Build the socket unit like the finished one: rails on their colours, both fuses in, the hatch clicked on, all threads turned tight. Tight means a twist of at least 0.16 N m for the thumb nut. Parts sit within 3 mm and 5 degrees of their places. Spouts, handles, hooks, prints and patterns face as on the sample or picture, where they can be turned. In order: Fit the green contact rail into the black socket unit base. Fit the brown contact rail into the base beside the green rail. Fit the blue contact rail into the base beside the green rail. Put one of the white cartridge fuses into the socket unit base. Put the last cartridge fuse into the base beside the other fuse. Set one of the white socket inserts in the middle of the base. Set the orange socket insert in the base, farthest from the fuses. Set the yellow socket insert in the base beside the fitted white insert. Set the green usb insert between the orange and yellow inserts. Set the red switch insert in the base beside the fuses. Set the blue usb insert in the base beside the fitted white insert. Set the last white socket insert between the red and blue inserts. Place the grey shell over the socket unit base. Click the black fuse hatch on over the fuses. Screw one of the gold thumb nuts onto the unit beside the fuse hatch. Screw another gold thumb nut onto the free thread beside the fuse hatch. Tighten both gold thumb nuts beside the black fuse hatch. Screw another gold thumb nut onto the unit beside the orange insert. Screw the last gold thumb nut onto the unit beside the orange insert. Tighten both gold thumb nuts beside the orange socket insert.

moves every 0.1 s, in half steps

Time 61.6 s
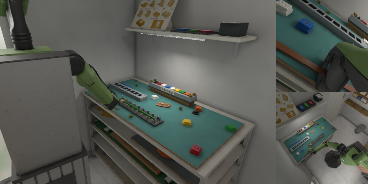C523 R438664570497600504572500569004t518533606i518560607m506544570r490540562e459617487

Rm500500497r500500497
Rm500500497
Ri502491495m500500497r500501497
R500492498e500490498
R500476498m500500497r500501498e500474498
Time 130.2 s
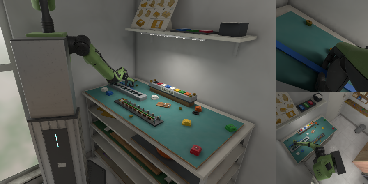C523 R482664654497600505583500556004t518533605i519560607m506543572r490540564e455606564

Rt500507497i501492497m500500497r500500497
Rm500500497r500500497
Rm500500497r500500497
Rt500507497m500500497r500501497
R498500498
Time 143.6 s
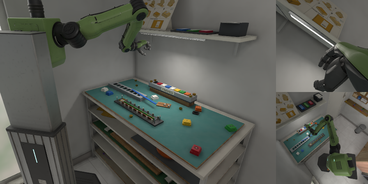C523 R517560580554570547553429546036t515522624i523572625m506572625r490540566e499492496

hold
R499498494
hold
hold
hold
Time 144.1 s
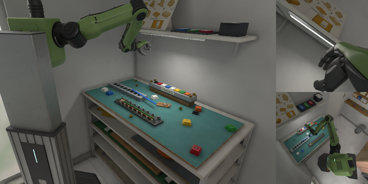C523 R517560579553570547554429546036t515522624i523572625m506572625r490540566e499493496

hold
hold
R500504498e500506500
R498514500e500514500
R498522502e500522500
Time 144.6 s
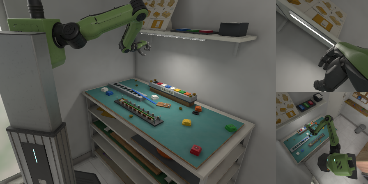C523 R517561579554570547554429546036t515522624i523572625m506572625r490540566e499494497

R500526502e500528498
R502532500e502534498
R500540498e500538500
R500548498e499542506
R500552500e496542513
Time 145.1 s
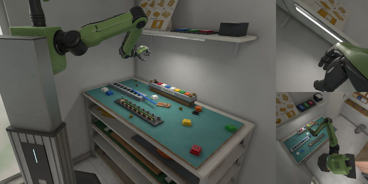C523 R517572579554570547554429546036t515522624i523572625m506572625r490540566e499503497

R500548502e498540509
R498544500e499540504
R500542498e500542498
R500540498e501542496
R500540500e502542498
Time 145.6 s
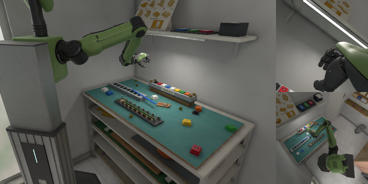C523 R517584579554570546554429546036t515522624i523572625m506572625r490540566e498515498

R500542500e500542500
R500544500e500542502
R500544500e500542502
R500542500e500542498
R500542498e502544498
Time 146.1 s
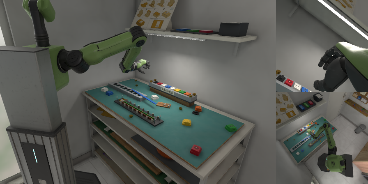C523 R517596579554570546554429546036t515522624i523572625m506572625r490540566e498527499

R500544498e500542500
R500542500e500542500
R500542500e500542500
R500540500e502542498
R500542498e500542500
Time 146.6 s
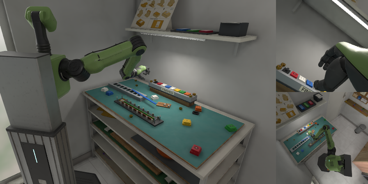C523 R517608579554570546554429546036t515522624i523572625m506572625r490540566e498539498

R500542498e500542500
R498542500e500540500
R498542500e500542500
R500542500e500544500
R500542500e500542498
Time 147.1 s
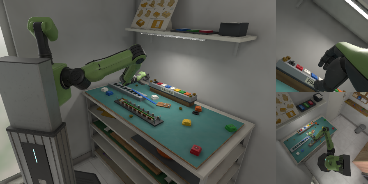C523 R517620579554570546554429546036t515522624i523572625m506572625r490540566e498551498

R500544500e500544500
R500544500e500544500
R500544500e500544500
R500544500e500544500
R500546498e500544500
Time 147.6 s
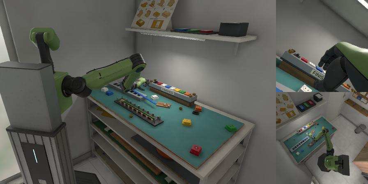C523 R517631579554570547554429546036t515522624i523572625m506572625r490540566e498563498

R500544498e500544500
R500542500e500542500
R500538500e501542496
R500532500e504542487
R500524500e504536487
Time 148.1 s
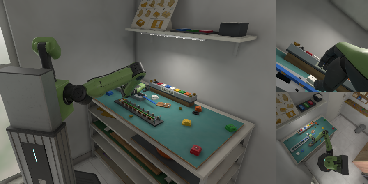C523 R517643579554570547554429546036t515522624i523572625m506572625r490540566e499575497

R500516500e501522496
R498510500e500510502
hold
hold
hold
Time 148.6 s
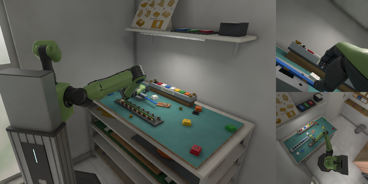C523 R517645579553570547553429546036t515522624i523572625m506572625r490540566e499578496

hold
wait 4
R495506495502504500500
R492512489506506501500
R493518493
R498520498
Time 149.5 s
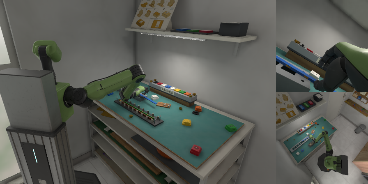C523 R516647578554569547555428542036t515522624i523572625m506572625r490540566e498578500

R500520500
R500518500
R502516502498500500500
R505512503
R502506502500500500500
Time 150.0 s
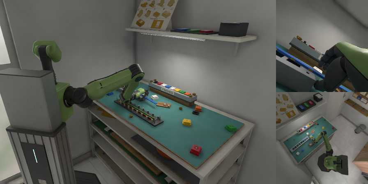C523 R516652578554570547555428543036t515522624i523572625m506572625r490540566e497579505

hold
hold
Rt500505500i500496500m500496500
hold
Rt500505500i500496500m500496500
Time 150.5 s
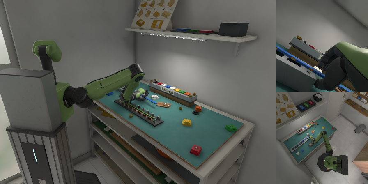C523 R516652578555570547555428542028t515526624i523569625m506569625r490540566e497579505

Rt500504500i500496500m500496500
Rt500504500i500496500m500496500
Rt499504500i500496500m500496500
Rt499504500i500496500m500495500
Rt500504500i500496500m500496500
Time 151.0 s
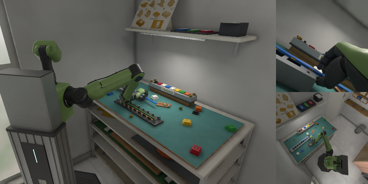C523 R516652578555570547555428542016t515532624i523563625m506563625r490540566e497579505

Rt500504500i500496500m500495500
Rt500504500i500496500m500495500
Rt500504500i500496500m500495500
Rt500505500i500496500m500501500
Rt500505500i500495500m500502500
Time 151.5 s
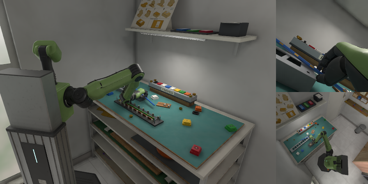C523 R516652578555570547555428542006t515537625i524558626m506558625r490540566e497579505

Rt500502500i500499500m500499500
Rt501508497i499495498m500494498r500500499
Rt502517493i498490496m499489496r500500497
Rt503523489i498487494m499488494
Rr500500497
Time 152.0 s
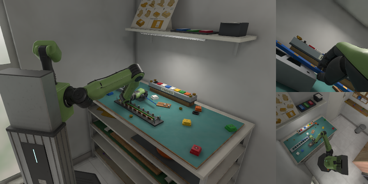C523 R516652578555570547555428542000t515541623i524557625m506556625r490540564e497579505

Ri497486494r500500497
Ri497487495m499488495
Rr500500497
hold
Rm500489494r500501497
